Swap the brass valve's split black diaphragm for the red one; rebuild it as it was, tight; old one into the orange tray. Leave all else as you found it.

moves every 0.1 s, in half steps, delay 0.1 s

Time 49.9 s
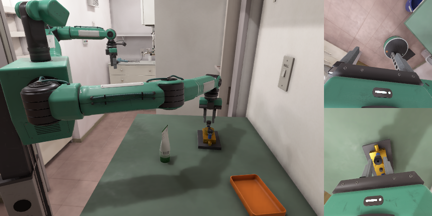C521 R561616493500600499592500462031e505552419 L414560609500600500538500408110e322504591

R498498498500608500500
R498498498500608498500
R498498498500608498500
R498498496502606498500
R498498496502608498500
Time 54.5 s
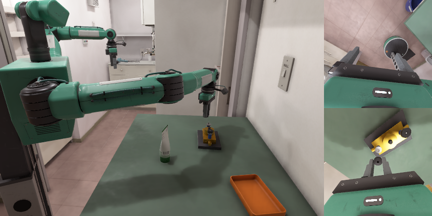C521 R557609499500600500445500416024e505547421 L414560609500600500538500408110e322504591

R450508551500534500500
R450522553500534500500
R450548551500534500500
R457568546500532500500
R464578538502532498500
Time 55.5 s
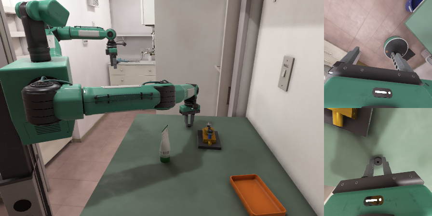C521 R538635520500600500405500470024e499560437 L414560609500600500538500408110e322504591

R498506496500518500500
R498502498500508500500
hold
hold
R498502496500498500510
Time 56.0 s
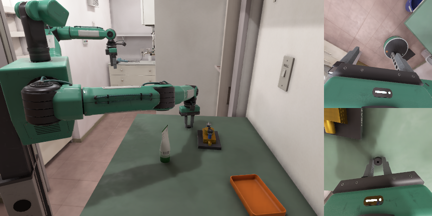C521 R538636520500600500402500479024e499561437 L414560609500600500538500408110e322504591

R498502496500498500508
hold
hold
hold
hold
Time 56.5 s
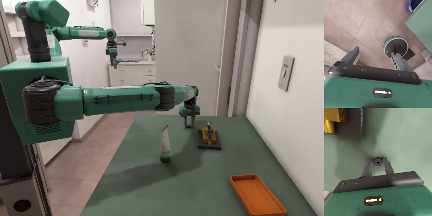C521 R538636520500600500402500478032e499561437 L414560609500600500538500408110e322504591

R498498498
hold
hold
R498484496
R499466494500500500503
R501438490500502500500
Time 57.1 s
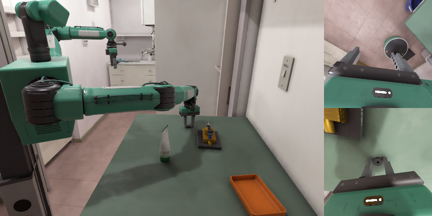C521 R538635520500600500402500478032e499561437 L414560609500600500538500408110e322504591

R504418480500506500500
R512408461500506500500
R520412440500506500500
R529432421502506500500
R534458405502506500500
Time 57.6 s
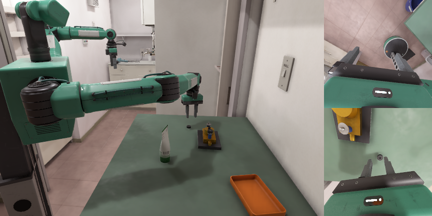C521 R541615512500600500402500482035e503549428 L414560609500600500538500408110e322504591

R539480398500508502500e516482423
R539492396498508502500
R537498399500506500500
R536500403500506500500
R531498415500506500500
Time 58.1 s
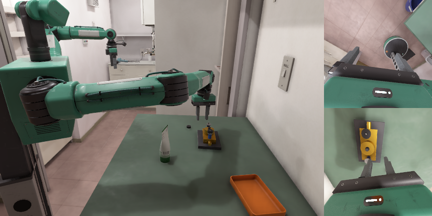C521 R553609483500600501401500489035e507544400 L414560609500600500538500408110e322504591

R523500432500506500500
R515506455500506500500
R509512475500506500500
R503510488
hold
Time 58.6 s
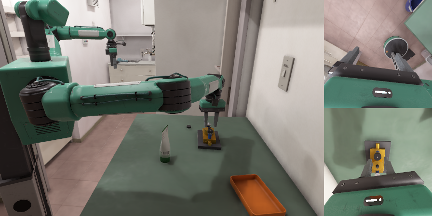C521 R558611471500600501400500495035e507545392 L414560609500600500538500408110e322504591

hold
hold
hold
R498510498500498500500
R498520496500496500500
R498524496500494500500
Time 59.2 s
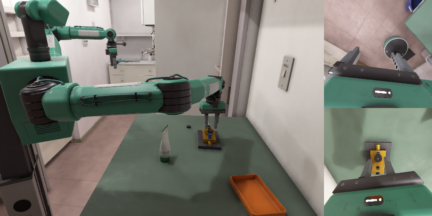C521 R558613470500600500400500494035e507545392 L414560609500600500538500408110e322504591

R498520496500492500500
R498514498500492500500
R498506498500494500500
R498502498
hold
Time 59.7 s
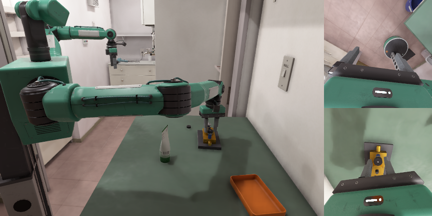C521 R558617470500600500401500488035e508548393 L414560609500600500538500408110e322504591

R498498496500500500464
R498498496
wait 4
R498502498
R498504498
R498506498
R498508498500496500500
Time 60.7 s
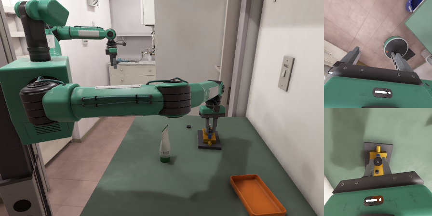C521 R558617470500600500401500488024e508548393 L414560609500600500538500408110e322504591

R498508498500478500500
R498508496500456500500
R498508496500444500500
R498508496500438500500
R498508498500422500500
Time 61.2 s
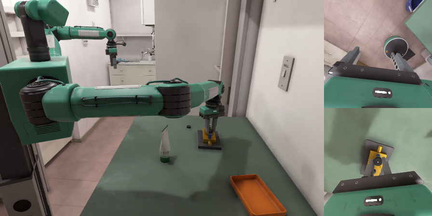C521 R558617470500600500408500462024e508549393 L414560609500600500538500408110e322504591

R498508498500402502500
R498508496500392502500
R498508496500390502500
R498508496500392502500
R498508496500392502500e501504508
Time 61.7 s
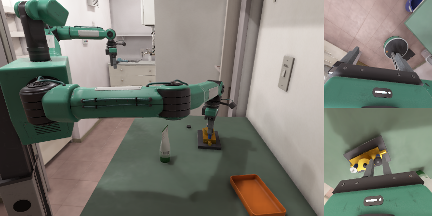C521 R558617470500600500471500404024e508550392 L413560609500600500538500408110e322504591

R496508496498390502500
R498508496498390502500
R498508496498392502500
R498508496498392502500
R498508496498390500500
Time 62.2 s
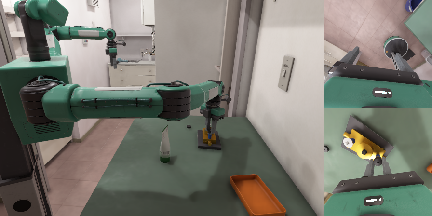C521 R558617470500600500574500432024e508551392 L413560609500600500538500408110e322503591

R498508496498390500500
R498508496498390500500
R498508496498392500500
R498508496498392500500
R498506496498390500500
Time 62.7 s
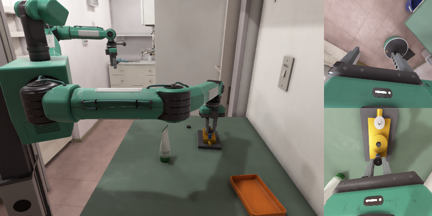C521 R558617470500600500598500518024e508552392 L414560609500600500538500408110e322503591

R498506496498390500500
R498504496498390500500e502500504
R498504496498392502500
R498504496498390502500
R498502496500390500500
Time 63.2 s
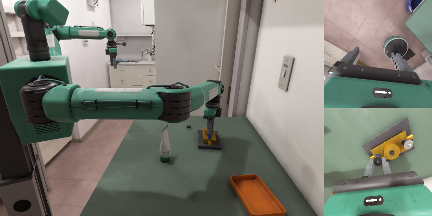C521 R558617470500600500527499596024e508552392 L414560609500600500538500408110e322503591

R500502496498390502500
R500500496498390502500
R500500496498398500500
R498500496498432500500
R498498496498466500510
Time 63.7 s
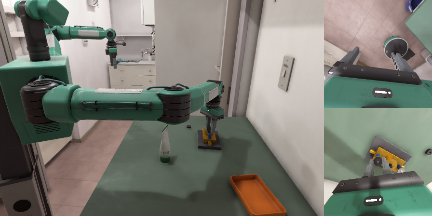C521 R558617470500600501436499577024e508553391 L414560609500600500538500408110e322503591

R498498496498488500508
hold
R498498498
R498498498500508500500
R498498498500546500500
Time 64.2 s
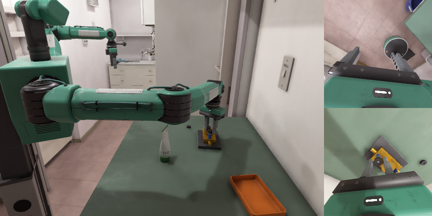C521 R558617470500600500430500572031e508553392 L414560609500600500538500408110e322503591

R498498498500586498500e502496504
R498498498500606498500
R498498496502608500500
R498498496502608500500
R500500496500610498500
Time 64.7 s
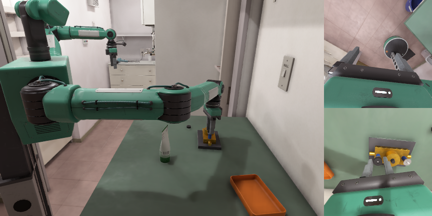C521 R558617470500600500507500600031e508552392 L414560609500600500538500408110e322504591

R498500498500610498500e501494508 Le506498501
R498498498500608500500
R498496498500608500500
R498498496500610498500
R498498496500610498500
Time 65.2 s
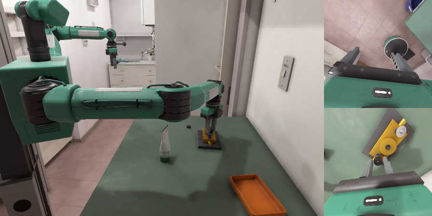C521 R558617470500600499589500545031e508551392 L414560609500600500538500408110e322503591

R498498496502610498500
R498498498502610500500
R498498498500608500500
R498498498500608500500e501496510
R498498496500608498500
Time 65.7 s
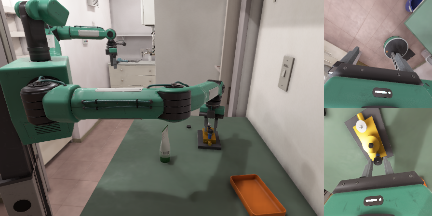C521 R558617470500600500584500446031e508550392 L414560609500600500538500408110e322503591

R498498496500610498500
R498500496500610498500
R500500498500610500500
R498500498500608500500e499494508
R498498498500610498500
